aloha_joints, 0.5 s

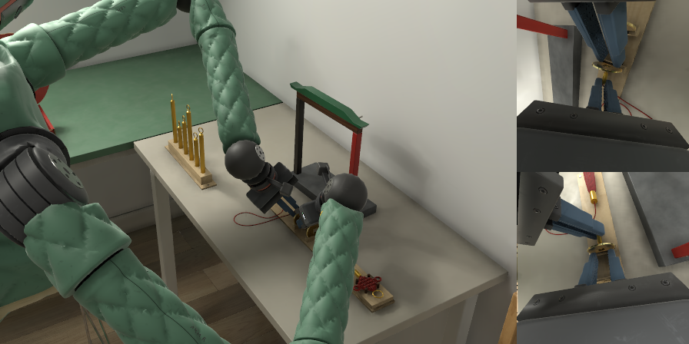R joints 34 46 -37 117 -94 80 -41, 662 -150 32, -2 64 -76, 100 2 -1, 20. L joints 103 14 -121 121 -131 70 30, 656 -99 36, 59 -6 -81, -81 -1 -59, 6. Torso joints 607. Camera 4 -1129 938, 40 74 -55, 88 -47 0
[1.806, 0.246, -2.111, 2.109, -2.294, 1.228, 0.526, 0.05, 0.589, 0.795, -0.641, 2.040, -1.645, 1.391, -0.713, 0.18, 0.607]

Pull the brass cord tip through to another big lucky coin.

[1.797, 0.214, -2.095, 2.083, -2.276, 1.239, 0.523, 0.00, 0.589, 0.794, -0.643, 2.041, -1.648, 1.390, -0.711, 0.18, 0.607]
